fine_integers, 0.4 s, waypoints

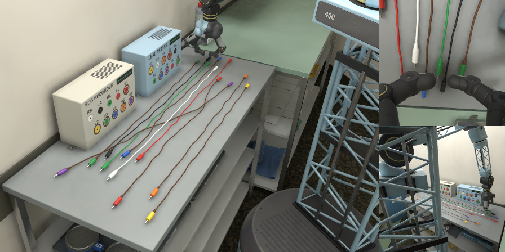R 178 -667 54, -6 -11 -99, 65 -75 5, 17, tips 0 -21 158, 30 125 157, 0 19 160, -30 125 157. Base. Camera 1052 678 790, -42 -70 -57, -87 49 4
17800,-66702,5374,28637,10655,-1396,1664,0,-2137,15771,3034,12509,15651,0,1857,16010,-3034,12506,15654,0,0,0

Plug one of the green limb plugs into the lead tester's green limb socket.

16221,-67567,1670,28630,10656,-1381,1645,0,-2103,15752,3034,12569,15586,0,1890,16026,-3034,12568,15588,10,0,-2
